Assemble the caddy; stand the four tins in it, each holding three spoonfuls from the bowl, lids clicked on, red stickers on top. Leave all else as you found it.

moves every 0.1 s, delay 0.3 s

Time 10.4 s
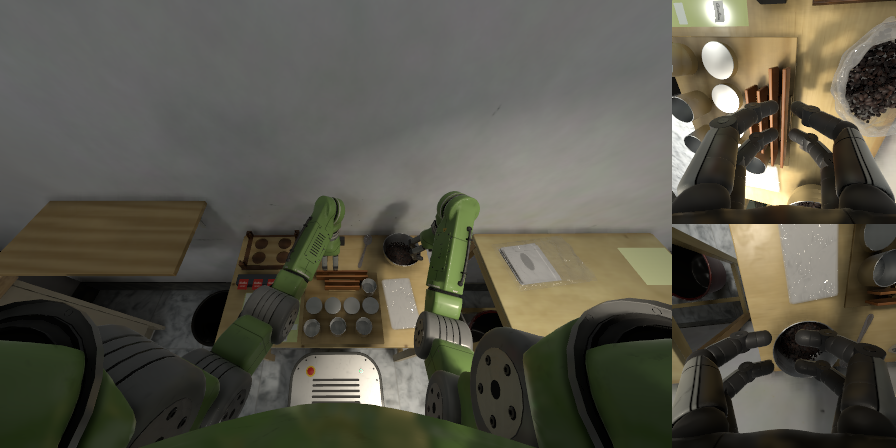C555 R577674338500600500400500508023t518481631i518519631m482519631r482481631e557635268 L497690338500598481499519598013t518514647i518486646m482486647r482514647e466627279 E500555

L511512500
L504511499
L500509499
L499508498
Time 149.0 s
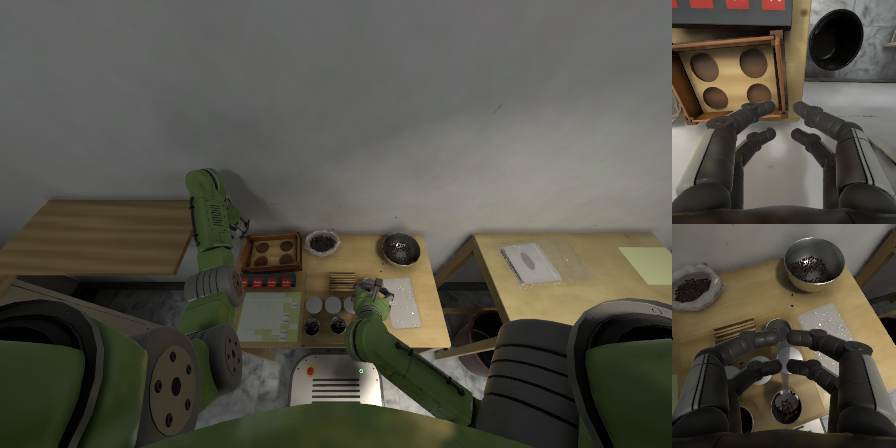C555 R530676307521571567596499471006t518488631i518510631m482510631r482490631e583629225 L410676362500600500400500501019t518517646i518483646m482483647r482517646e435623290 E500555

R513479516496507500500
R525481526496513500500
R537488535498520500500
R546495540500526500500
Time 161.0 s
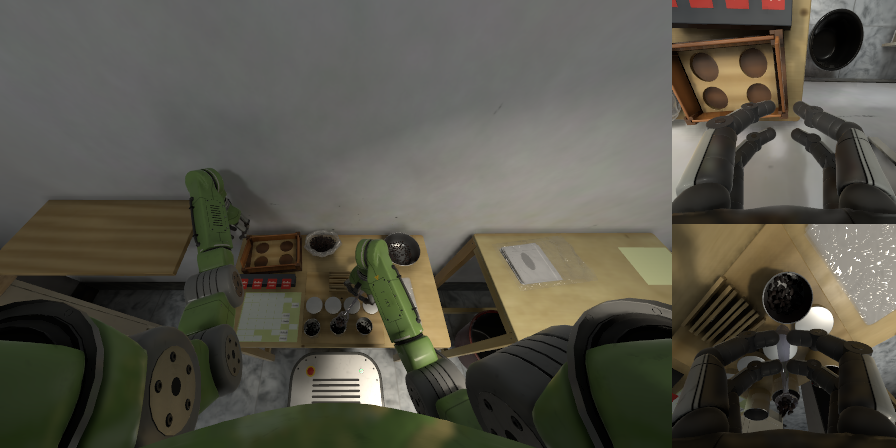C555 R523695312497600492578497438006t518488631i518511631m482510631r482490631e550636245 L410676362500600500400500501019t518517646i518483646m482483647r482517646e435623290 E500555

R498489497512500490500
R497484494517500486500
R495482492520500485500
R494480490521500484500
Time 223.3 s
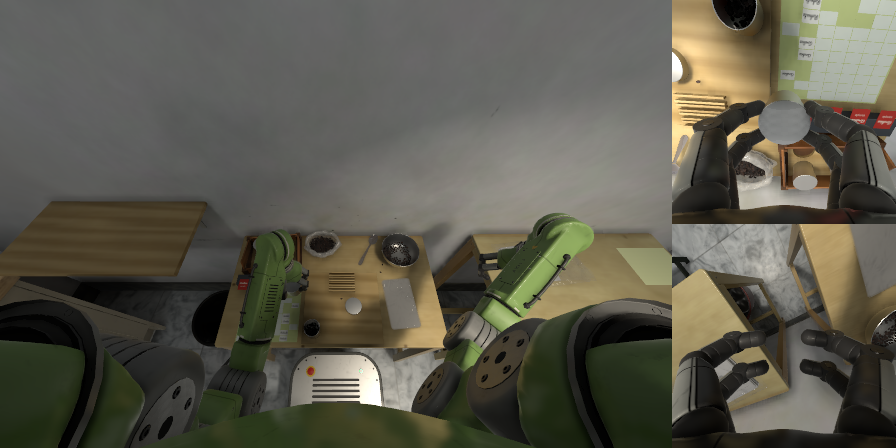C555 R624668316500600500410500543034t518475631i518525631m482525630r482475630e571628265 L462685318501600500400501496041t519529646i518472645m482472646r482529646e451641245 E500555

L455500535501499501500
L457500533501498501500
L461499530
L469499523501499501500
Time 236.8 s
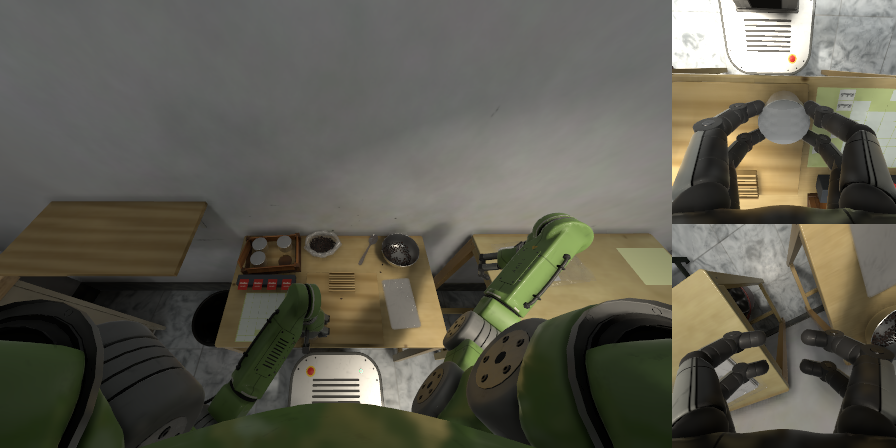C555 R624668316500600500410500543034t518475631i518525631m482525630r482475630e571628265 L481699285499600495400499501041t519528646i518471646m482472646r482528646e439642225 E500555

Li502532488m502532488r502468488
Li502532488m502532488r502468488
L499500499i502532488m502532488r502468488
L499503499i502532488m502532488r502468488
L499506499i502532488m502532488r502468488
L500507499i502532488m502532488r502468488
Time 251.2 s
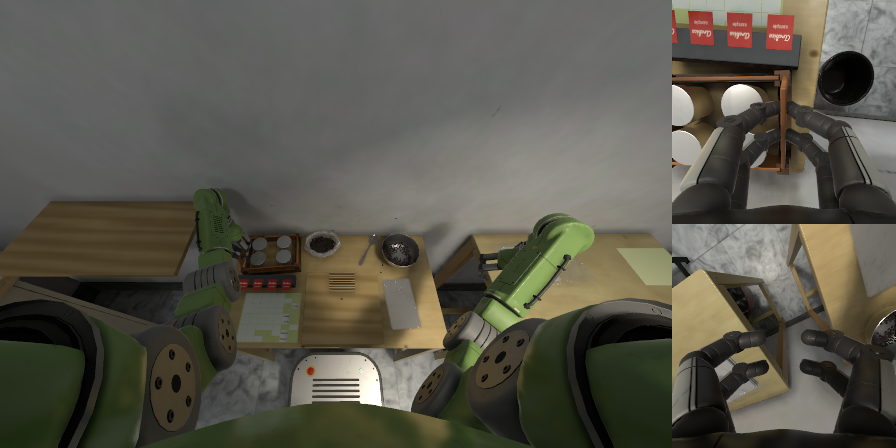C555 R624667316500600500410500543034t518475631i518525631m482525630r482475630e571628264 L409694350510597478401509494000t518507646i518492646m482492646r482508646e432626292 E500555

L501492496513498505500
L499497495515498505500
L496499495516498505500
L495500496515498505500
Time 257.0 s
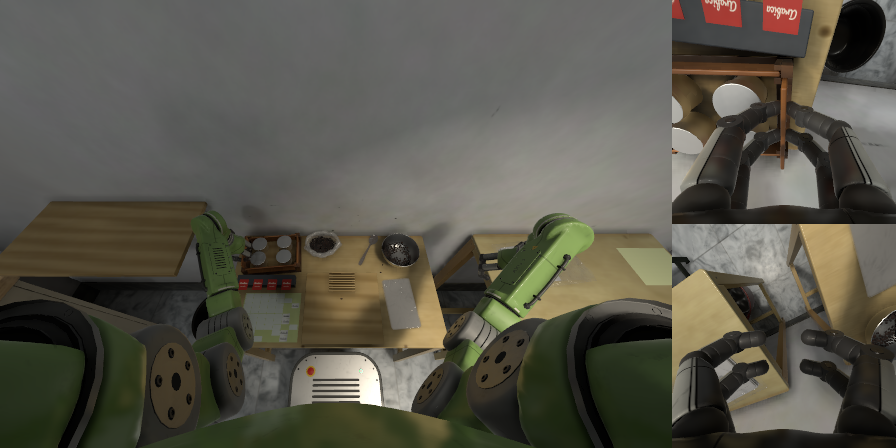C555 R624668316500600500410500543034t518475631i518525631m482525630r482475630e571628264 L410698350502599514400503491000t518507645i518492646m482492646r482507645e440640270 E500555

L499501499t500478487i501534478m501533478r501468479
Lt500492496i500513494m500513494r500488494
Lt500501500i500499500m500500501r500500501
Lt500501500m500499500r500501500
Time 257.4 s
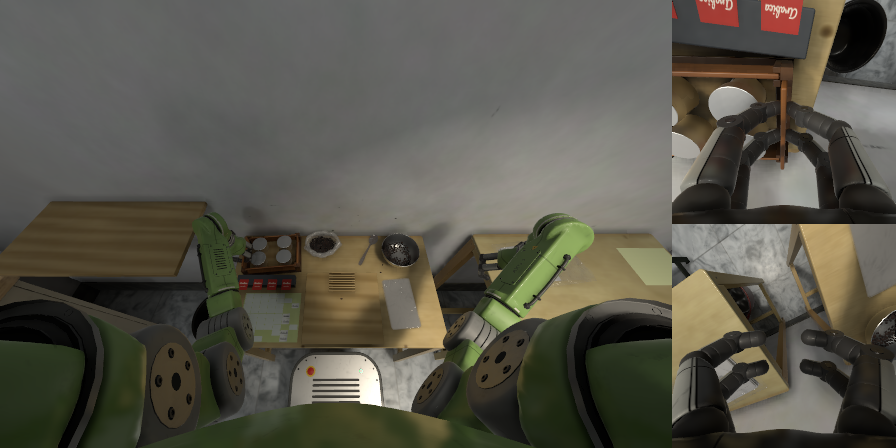C555 R624668316500600500410500543034t518475631i518525631m482525630r482475630e571628264 L410699350502599514400503491000t518507645i518492646m482492646r482507645e440640270 E500555

Lt500501500i500499500m500499500r500501500
Lt500502500i500499500m500499499r500501499
Lt500503499i500498499m500498499r500502499
hold
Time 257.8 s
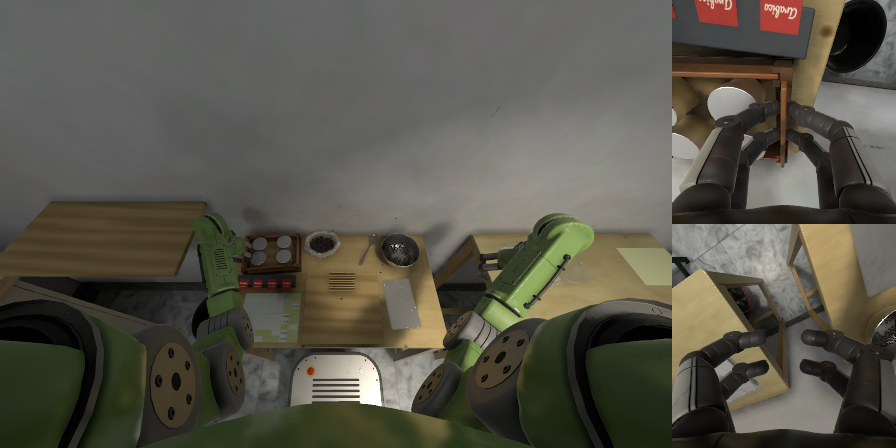C555 R624668316500600500410500543034t518475631i518525631m482525630r482475630e571628264 L410700350502599514400503491004t518509646i518489647m482489647r482509647e440640270 E500555

Lt500501500
Li500499500r500501500
Lt500501501m500499501r500502501
Li500499501r500502501
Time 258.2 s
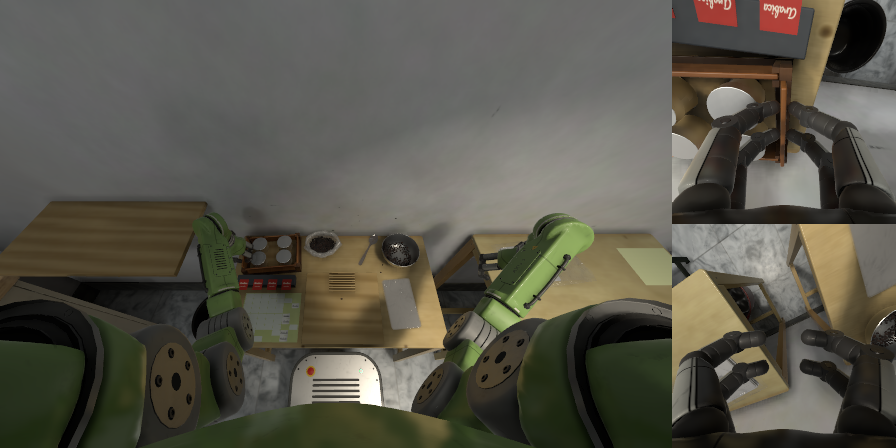C555 R624668316500600500410500543034t518475631i518525631m482525630r482475630e571628264 L410700350502599514400503491008t518512645i518488646m482488646r482511646e440640270 E500555

Lt500502501m500499501r500502501
Lm500499500
Li500499500
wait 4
Li500498501
L500499500500500499500
L496498504497500495500
L493496509493501491500
L491496512492501489500
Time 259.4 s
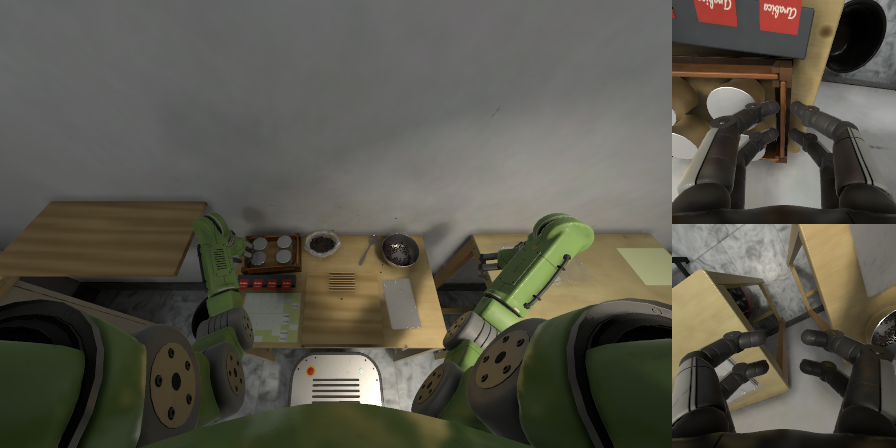C555 R624668316500600500410500543034t518475631i518525631m482525630r482475630e571628264 L410700350502599514400503491011t518514647i518486646m482486647r482513647e440640270 E500555

L491497512493501489500i500501500
L494501507495500493500r500501500
L498505502498500497500
L500507498
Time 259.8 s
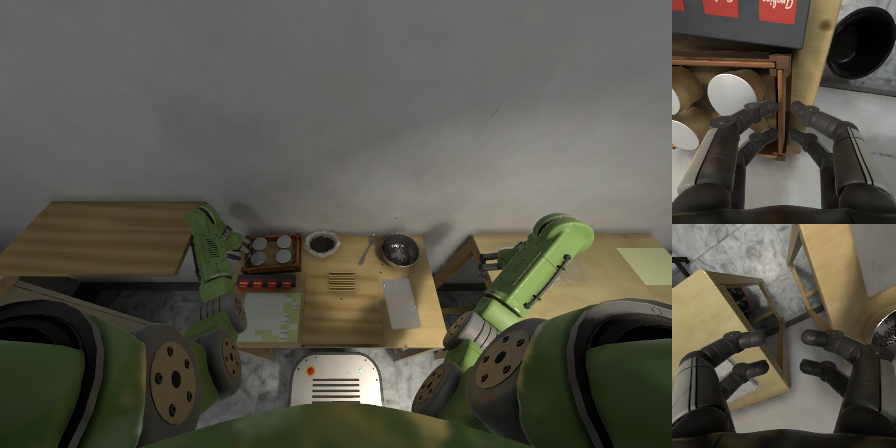C555 R624668316500600500410500543034t518475631i518525631m482525630r482475630e571628264 L408699353513599506401513491013t518514647i518485647m482486647r482513647e434635280 E500555

L500505498
L500504499
L500504499
hold
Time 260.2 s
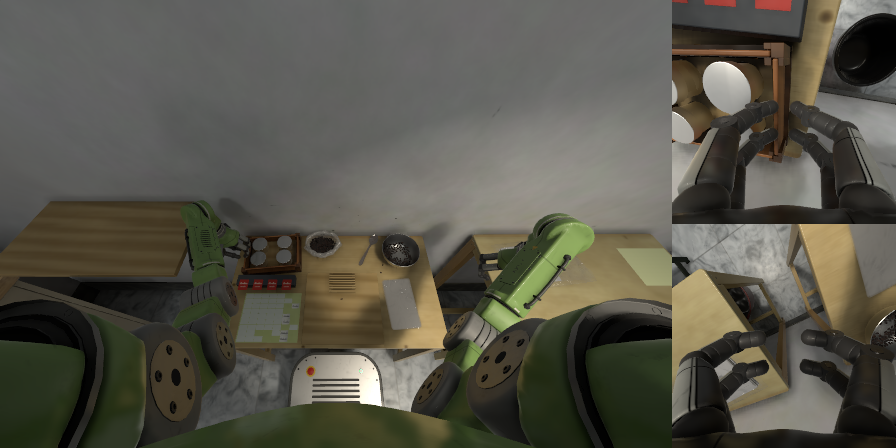C555 R624667316500600500410500543034t518475631i518525631m482525630r482475630e572628264 L407700355520598501402520491012t518514647i518486647m482486647r482514647e430631285 E500555

hold
hold
hold
hold
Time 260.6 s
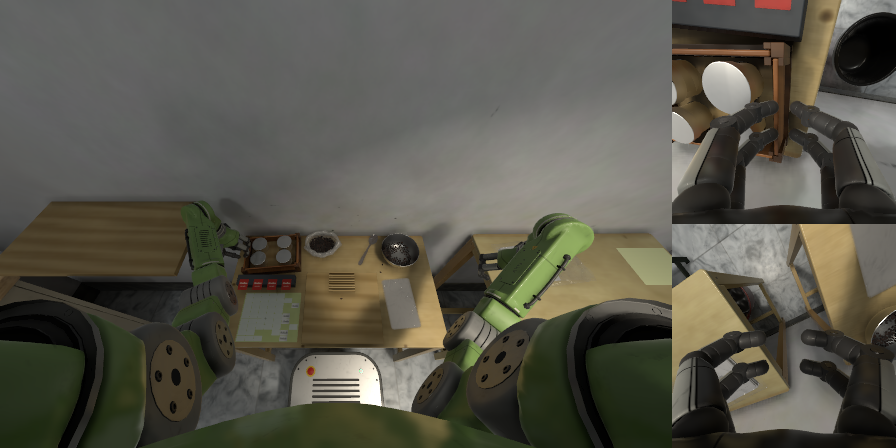C555 R624668316500600500410500543034t518475631i518525631m482525630r482475630e571628265 L407701355519598502402520491012t518514647i518486646m482486646r482514647e429631286 E500555

L500496498
L500487498i500499500
L500475499
L503468498500503502500t500503500i500497500m500498500r500503500
L514472493498512508500t500508500i500493500m500492500r500508500
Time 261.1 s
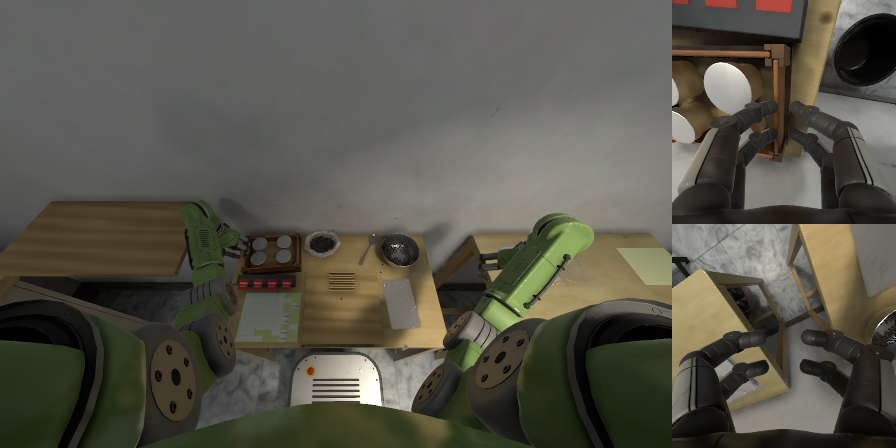C555 R624667316500600500410500543034t518475631i518525631m482525630r482475630e571628264 L407698355519598502402519491012t518514647i518486647m482486647r482514647e430631285 E500555

L525481489496521515500i500493500m500493500r500507500
L533490487495527519500
L535494486495530520500
L535496485494530520500
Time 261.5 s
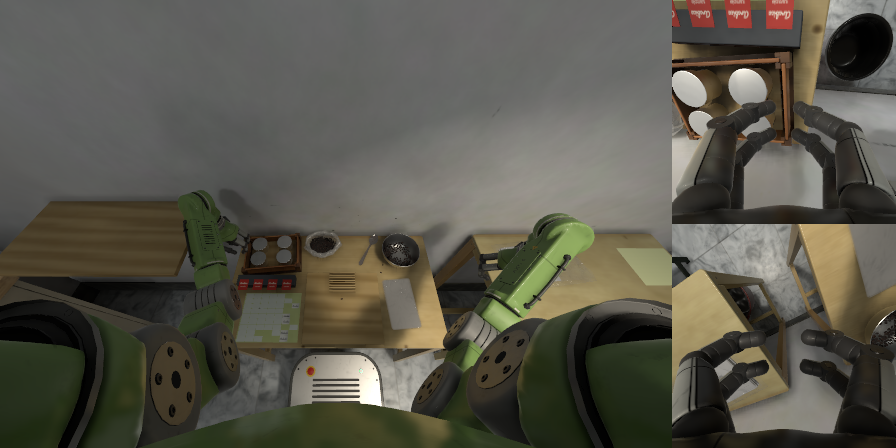C555 R624667316500600500410500543034t518475631i518525631m482525630r482475630e572628264 L412688352508600498401508506024t518520647i518480647m482480647r482520647e436632283 E500555

L535496484495530520500
L535496481496530520500
L534496477498529520500
Re500501501 L533497470501529520500e512506450
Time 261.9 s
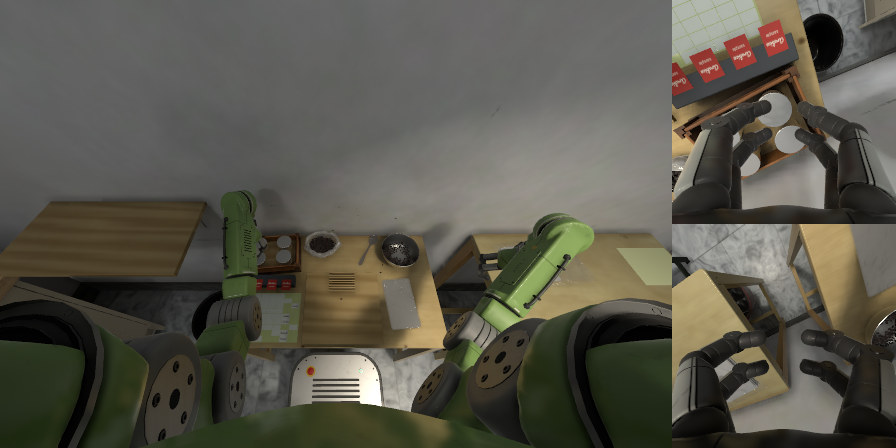C555 R624668316500600500410500543034t518475631i518525631m482525630r482475630e571628264 L425685346476597494414482548028t518522647i518478647m482478647r482522647e448635274 E500555

L532498463504529519500
L530499455508529519500
L528500449511528518500
L524503449511526515500
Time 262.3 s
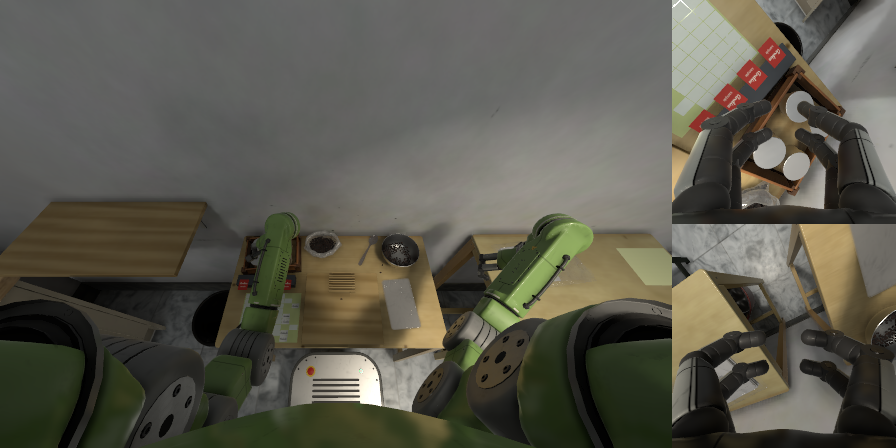C555 R624668316500600500410500543034t518475631i518525631m482525630r482475630e571629264 L439684335450586512451460577028t518522647i518478647m482478647r482522647e453639253 E500555

L519509455510522512500
L512522471507515508500
L505533487503507504500
L502533495501502501500
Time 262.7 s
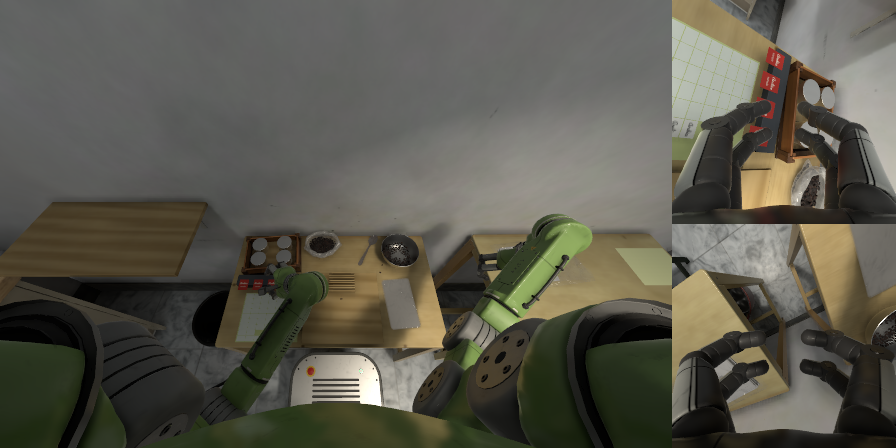C555 R624668316500600500410500543034t518475631i518525631m482525630r482475630e571629265 L449684318442570541489443581028t518522647i518478647m482478647r482522647e444640232 E500555

L501525498
L500513499
hold
hold
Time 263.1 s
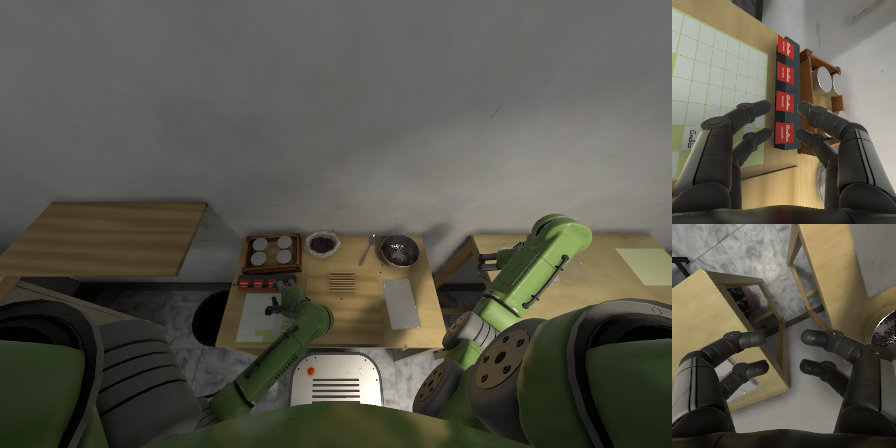C555 R624668316500600500410500543034t518475631i518525631m482525630r482475630e571629265 L452696313442564551501438579028t518522647i518478647m482478647r482522647e435640227 E500555

hold
hold
hold
hold
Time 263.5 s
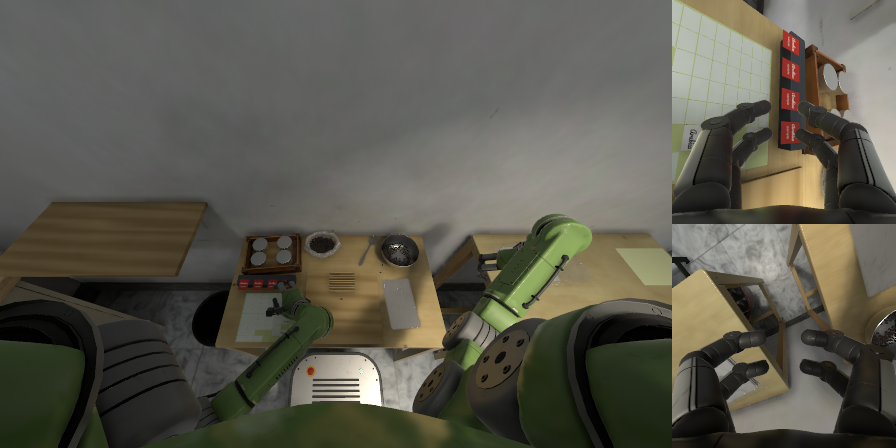C555 R624668316500600500410500543034t518475631i518525631m482525630r482475630e571629265 L452698313443564551500438579028t518522647i518478647m482478647r482522647e436640227 E500555

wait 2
L499507502500501500500
L498513506
L498514509
L498512509
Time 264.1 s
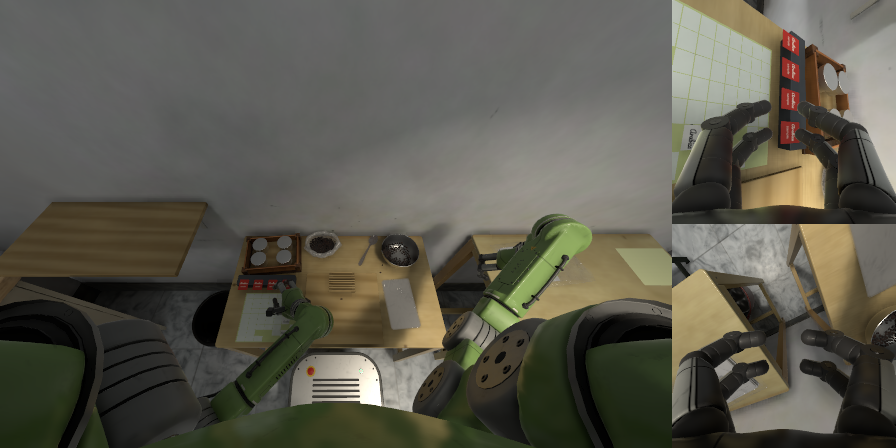C555 R624668316500600500410500543034t518475631i518525631m482525630r482475630e571629265 L452698313443564551500438579028t518522647i518478647m482478647r482522647e435640227 E500555

L499507509500501499500
L499503508
L500501504
hold
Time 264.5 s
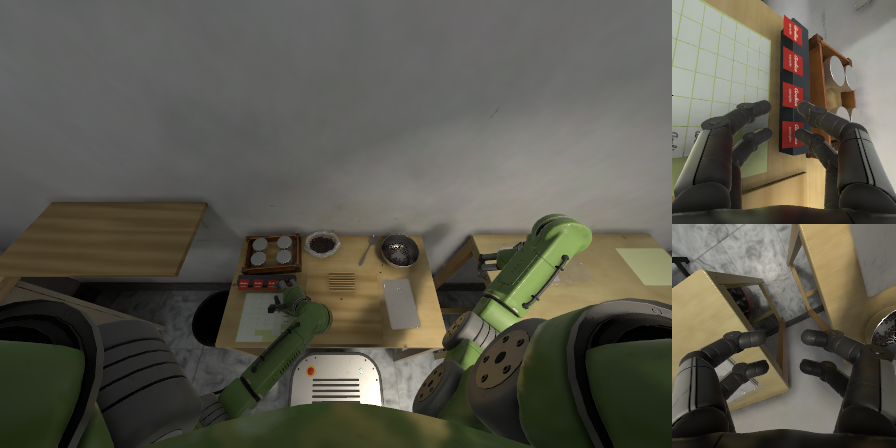C555 R624668316500600500410500543034t518475631i518525631m482525630r482475630e571629265 L451704318443565551501438579028t518522647i518478647m482478647r482522647e439642229 E500555

hold
L499499500t500497500i500503500m500503500r500497500
Lt500495500i500505500m500505500r500495500
Lt500495500i500505500m500505500r500495500
Lt500495500i500505500m500505500r500495500
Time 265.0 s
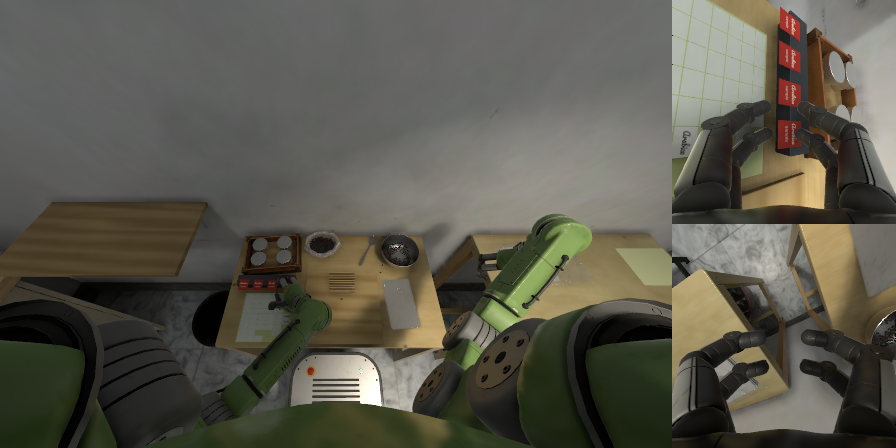C555 R624668316500600500410500543034t518475631i518525631m482525630r482475630e571629265 L451704319444565551501439579028t518522647i518478647m482478647r482522647e440642229 E500555

Lt500495500i500505500m500505500r500495500
Lt500499499i500502499m500502499r500497499
Lt500497498i500506497m500506497r500492497
Lt500497498i500506497m500506497r500492496
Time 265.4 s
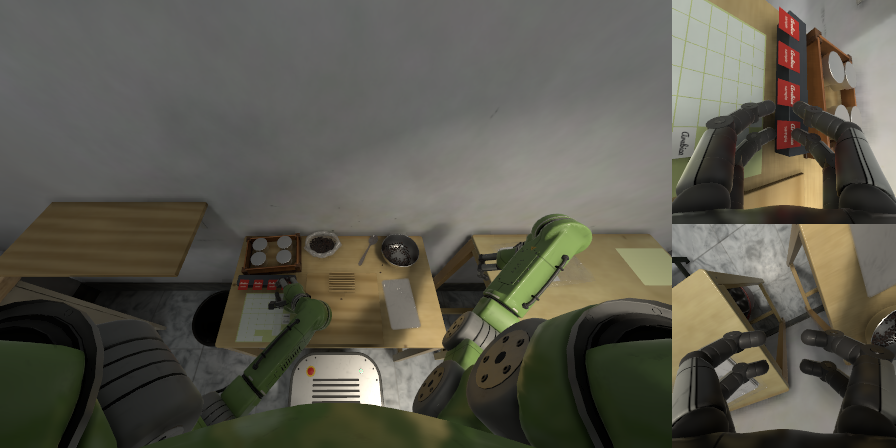C555 R624668316500600500410500543034t518475631i518525631m482525630r482475630e571629265 L451704319444565551501439579017t518516647i518483647m482483647r482517647e440642229 E500555

Lr500492497
hold
Li500501500
hold
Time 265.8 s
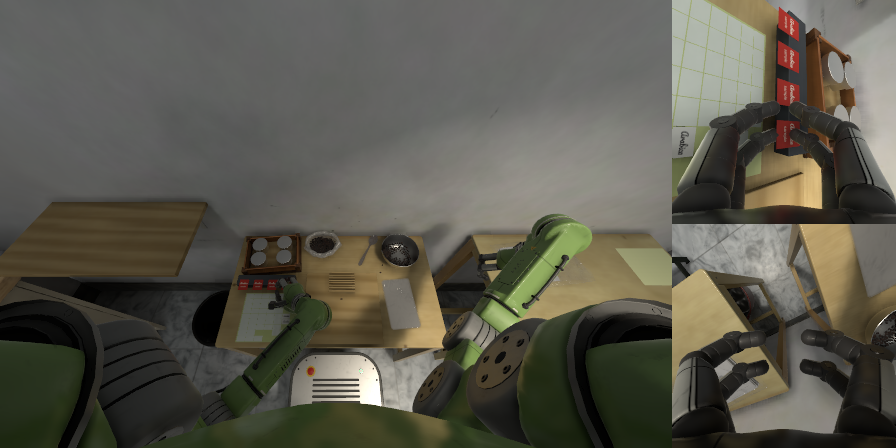C555 R624668316500600500410500543034t518475631i518525631m482525630r482475630e571629265 L451704319444565551501438579007t518512645i518489644m482488645r482515646e440642229 E500555

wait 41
L499500498
L499496498
L499490497
L500484498
L500478500t500498500i500502500m500503500r500496499
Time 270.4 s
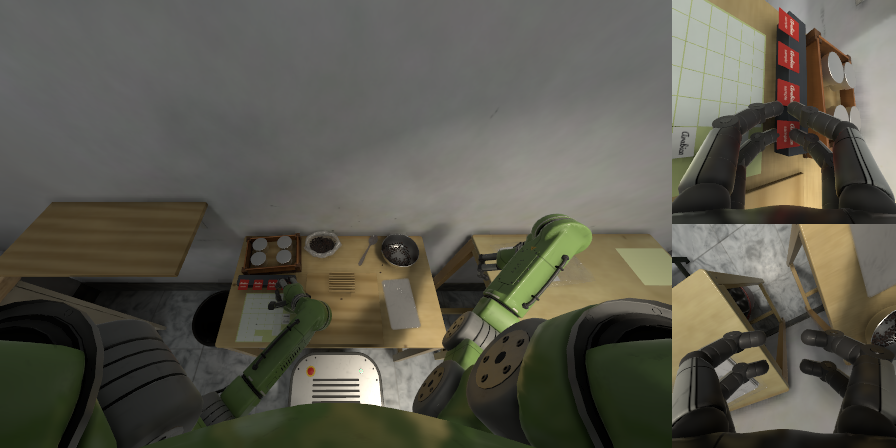C555 R624668316500600500410500543034t518475631i518525631m482525630r482475630e571629265 L451704319444565552501438579004t518511644i518491644m482490644r482513646e439642229 E500555

L499470503499500500500
L498465509496501501500
L497472525490502502500t500498500i500502500m500503499r500497500
L495484542483504503500t500504502i500494503m500494503r500506503
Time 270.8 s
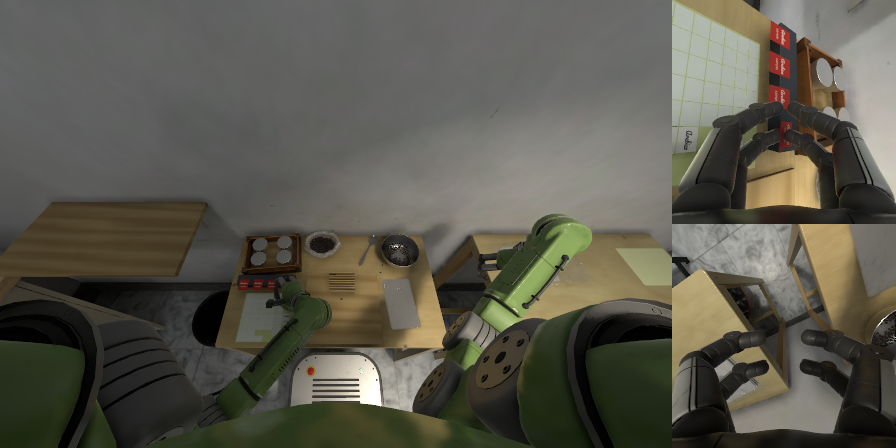C555 R624668316500600500410500543034t518475631i518525631m482525630r482475630e571629265 L451697319444565551501439579002t518510644i518492644m482492644r482508644e439641228 E500555

L494493552479505503500i500494503m500493503r500507503
L493497556477506503500m500493503r500507503
L493499557477506503500m500498501r500502501
L493499556477506502500m500501499
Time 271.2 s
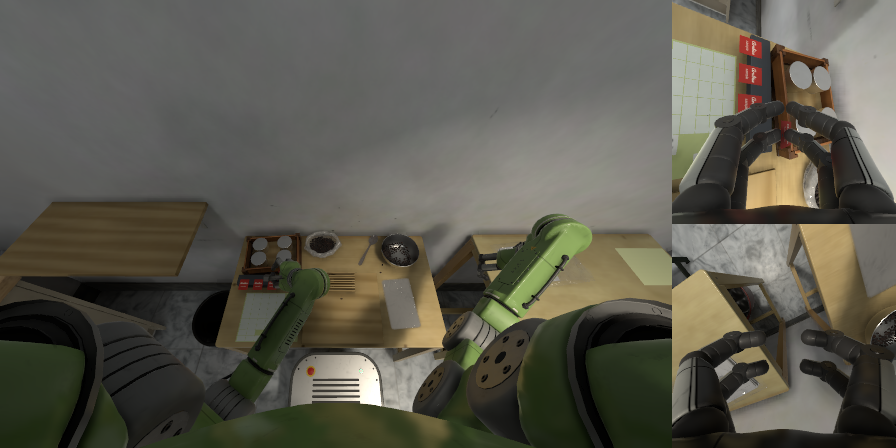C555 R624668316500600500410500543034t518475631i518525631m482525630r482475630e571629265 L449687334444573539508458590006t518512646i518489646m482488646r482511646e450641241 E500555

L494500553478506502500r500499499
L494500549480505502500
L495500538484504501500
L497499526489503501500
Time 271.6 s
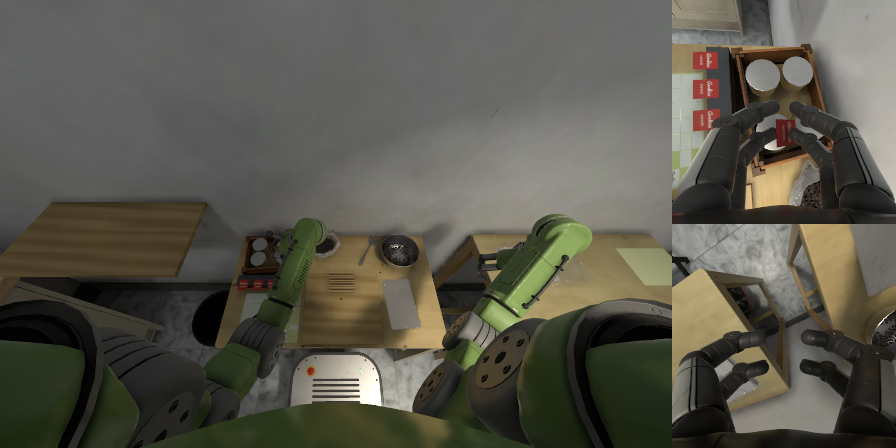C555 R624668316500600500410500543034t518475631i518525631m482525630r482475630e571629264 L446687357443581517517491598009t518513646i518488647m482487647r482513647e460635272 E500555

L499499512495502500500
hold
hold
hold
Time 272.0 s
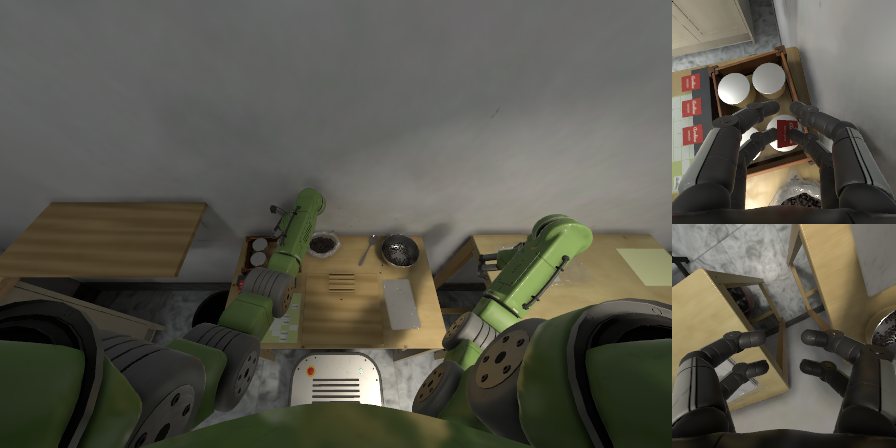C555 R624669316500600500410500543034t518475631i518525631m482525630r482475630e571629264 L445687368442581504520509598009t518513646i518487647m482488646r482513647e463626290 E500555

hold
L499500500
L499500500
hold
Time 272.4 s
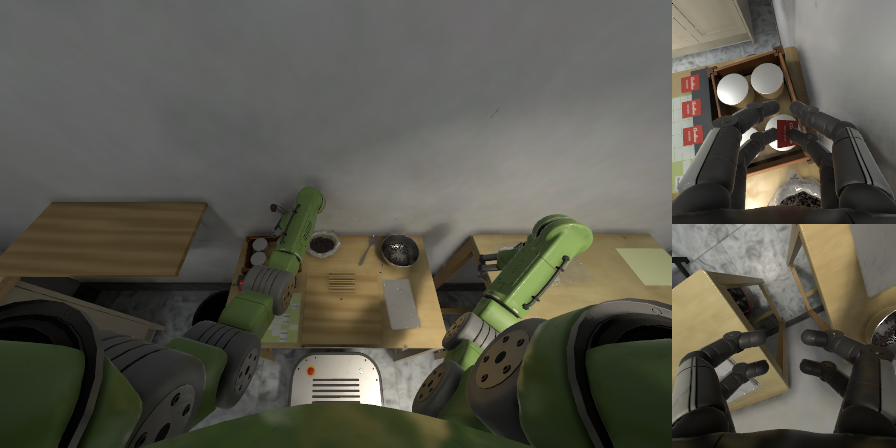C555 R624668316500600500410500543034t518475631i518525631m482525630r482475630e571629264 L445687369443582505521509597009t518513646i518487647m482488646r482513647e463626292 E500555

hold
hold
hold
L499505500
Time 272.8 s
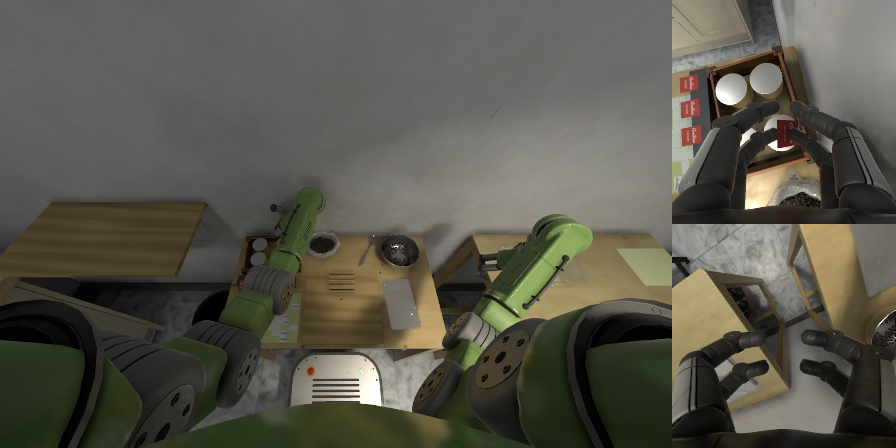C555 R624669316500600500410500543034t518475631i518525631m482525630r482475630e571629264 L445687369443582505521509597009t518513646i518487647m482488646r482513647e463626291 E500555

L499510500
L499510499
L499509497
L499506496
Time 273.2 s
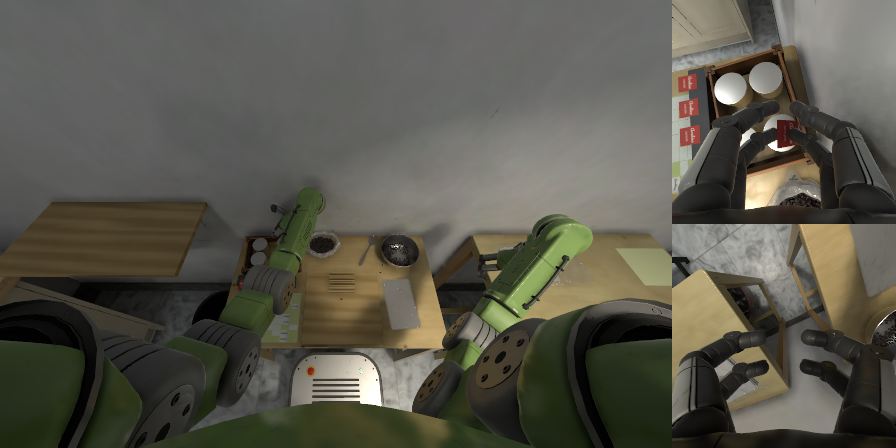C555 R624668316500600500410500543034t518475631i518525631m482525630r482475630e571629264 L445689369443582505521509597009t518513646i518487647m482487646r482513647e463626292 E500555

L498504495t500502500i500497500m500497500r500502500
L498503494
L498504494r500502500
L498505495
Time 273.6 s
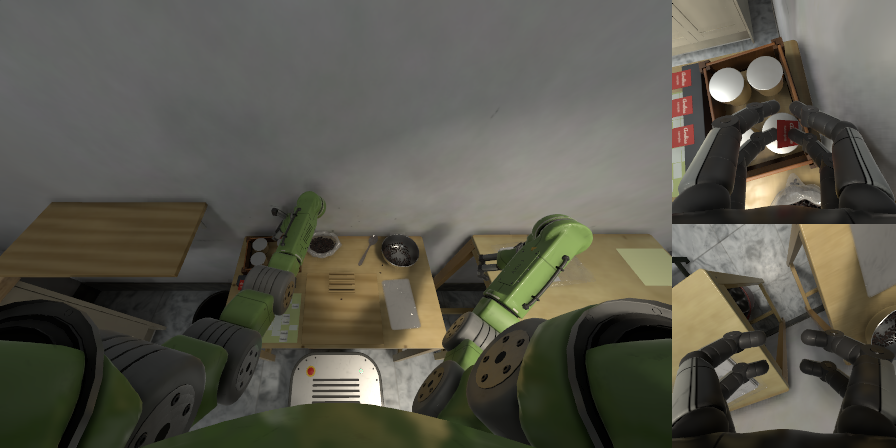C555 R624668316500600500410500543034t518475631i518525631m482525630r482475630e571629264 L445692368443582505521509597010t518513646i518487647m482487646r482513647e463627291 E500555

L498506495t500502500i500498500m500498500r500503500
L498507495
L498507494t500503500i500497500m500498500r500503501
L498508493t500503500i500497500m500498500r500505501
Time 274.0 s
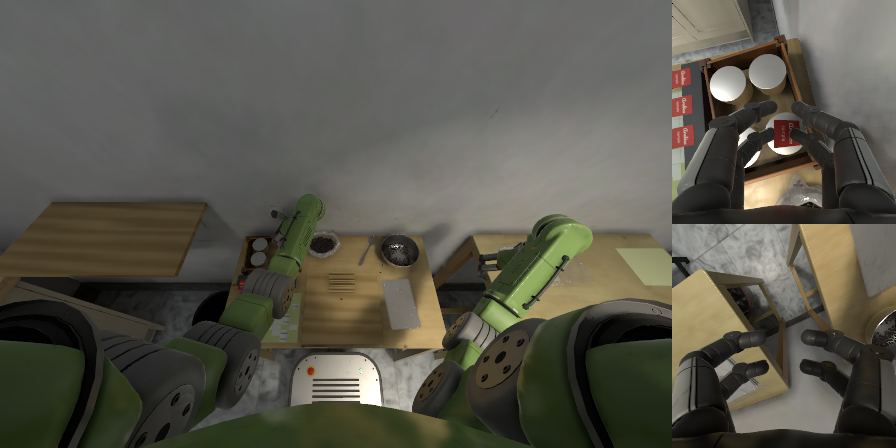C555 R624669316500600500410500543034t518475631i518525631m482525630r482475630e571629264 L445694367443582506521508597015t518515646i518484647m482483647r482516646e462628290 E500555

L497508493t500503500i500497500m500498500r500505502
L497507494t500504500i500496500m500498499r500506501
L497505494
L497505494t500504500i500496500m500497500r500508502
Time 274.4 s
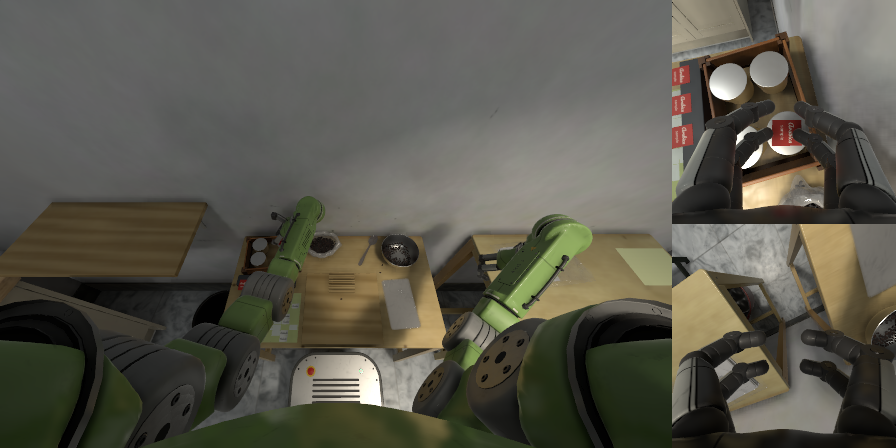C555 R624669316500600500410500543034t518475631i518525631m482525630r482475630e571629264 L444695366443582506521507598022t518519646i518481647m482480647r482519646e462629289 E500555

L497505494i500497500r500508502
hold
Lm500499500r500507502
Lr500506503
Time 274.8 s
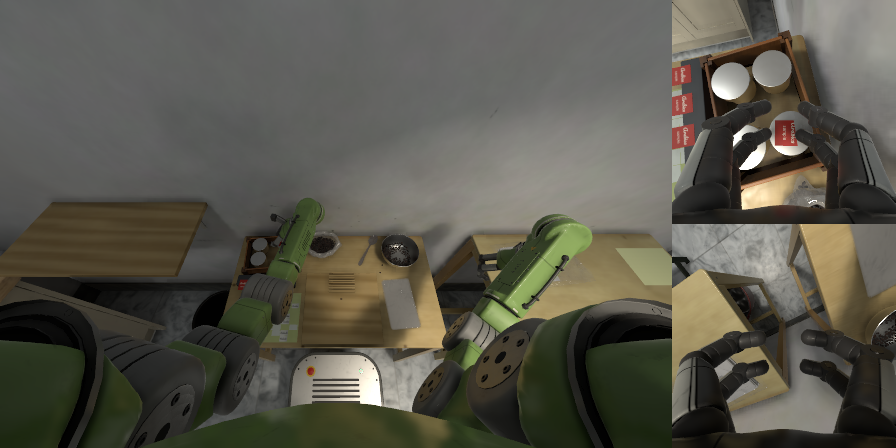C555 R624669316500600500410500543034t518475631i518525631m482525630r482475630e571629265 L444695365443582506521507598029t518523646i518477647m482477647r482522645e462630288 E500555

hold
Lr500506503
hold
L498504497r500507503
L498496497
L497487495499500501500t500498500i500502500m500502500r500502502
L497476490503499501500t500497500i500505499m500505499r500495499
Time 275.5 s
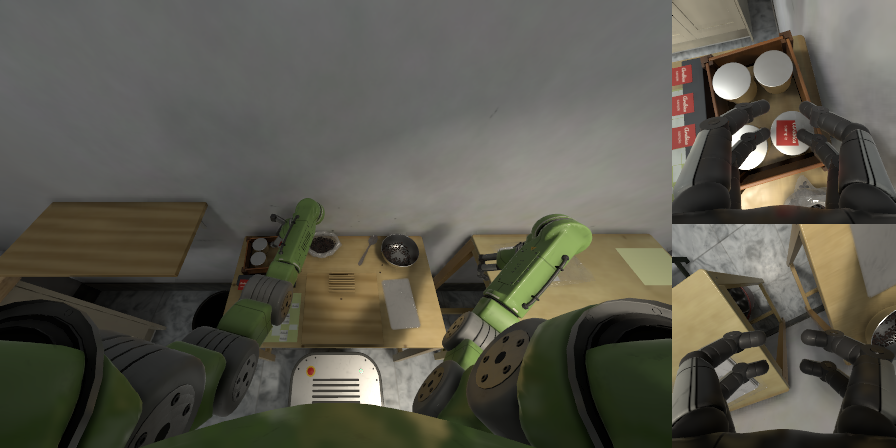C555 R624669316500600500410500543034t518475631i518525631m482525630r482475630e571629265 L444695365443582506521507598032t518524646i518476647m482476647r482524646e462630288 E500555

L497471480507498500500t500492498i500513496m500513496r500484495
L495479462514496499500t500499500i500501500m500501500r500496499
L493490447520494498500i500497501m500497501
L491497434525493497500i500494502
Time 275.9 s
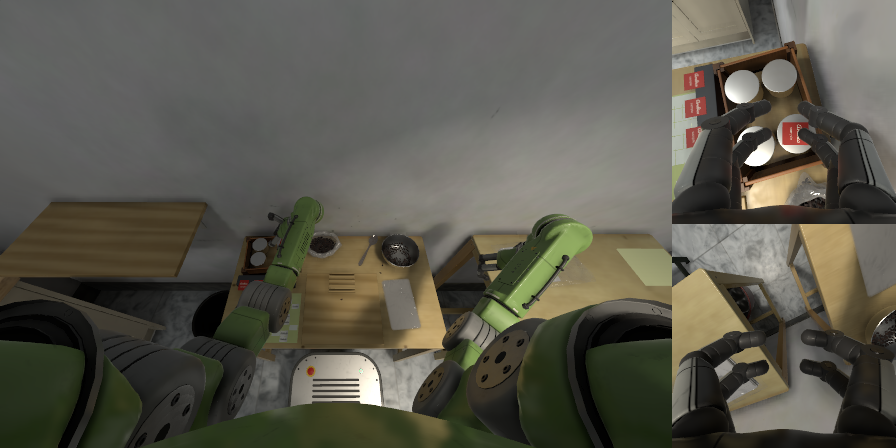C555 R624668316500600500410500543034t518475631i518525631m482525630r482475630e571629263 L444687360443582509520503598023t518520646i518481646m482481645r482521646e460631279 E500555

L490498427528492497500
L489500425529491498500t500501500
L490502430528491498500
L492513447522493498500
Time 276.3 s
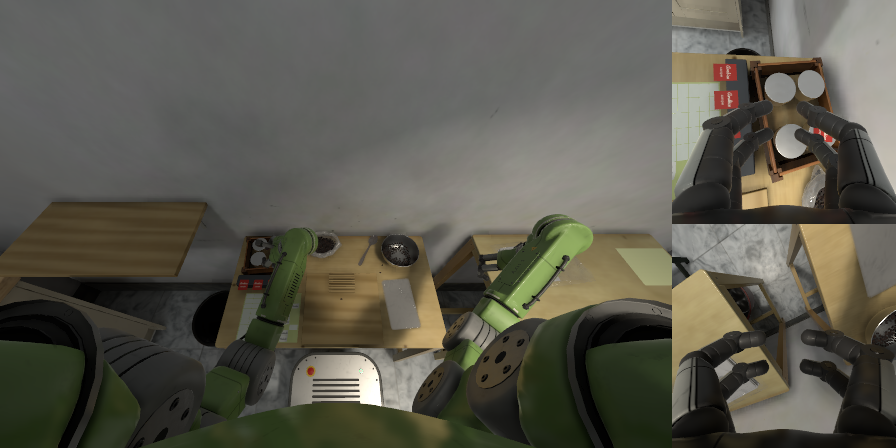C555 R624668316500600500410500543034t518475631i518525631m482525630r482475630e571629264 L441684339445578529512473596026t518521646i518479646m482479646r482521647e454638254 E500555

L494529468514496498500
L497536485507498499500
L499531494
L500519499
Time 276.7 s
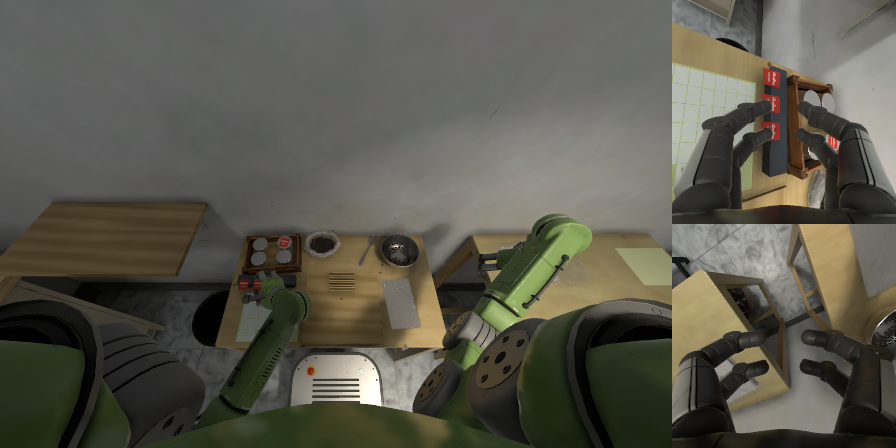C555 R624668317500600500410500543034t518475631i518525631m482525630r482475630e571629265 L438687315443566549501441581027t518522646i518479647m482479646r482522647e438637219 E500555

hold
hold
hold
L499500499
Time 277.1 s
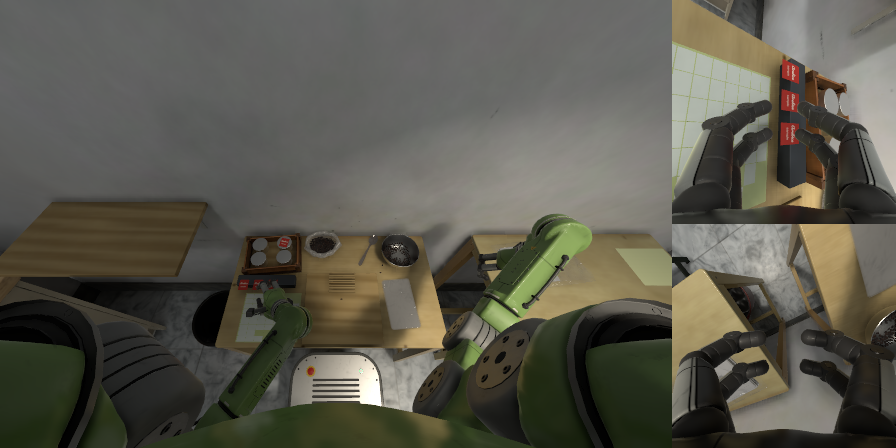C555 R624668316500600500410500543034t518475631i518525631m482525630r482475630e571629264 L438698312443564551500438579027t518522646i518479647m482479646r482522647e435638217 E500555

hold
hold
hold
hold
hold
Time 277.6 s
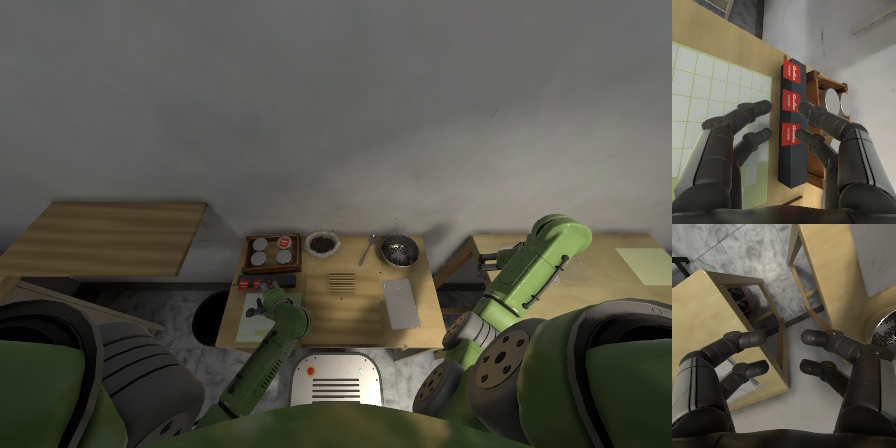C555 R624668316500600500410500543034t518475631i518525631m482525630r482475630e571629265 L438698312443565551500438579027t518522646i518479647m482479646r482522647e435638217 E500555

L500506503
L500513507
L500514510
L500512510
L500507510
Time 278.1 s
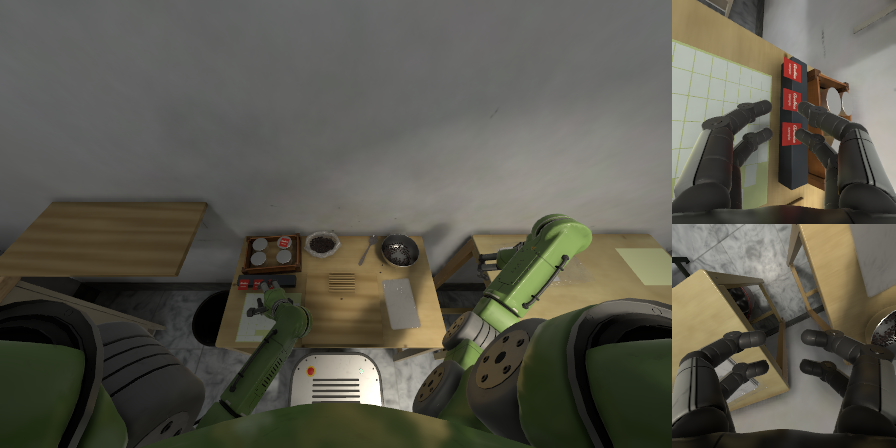C555 R624668316500600500410500543034t518475631i518525631m482525630r482475630e571629265 L438701314443564551500438579027t518522646i518479647m482479646r482522647e437639219 E500555

L500503509
L499500505
L499500501
hold
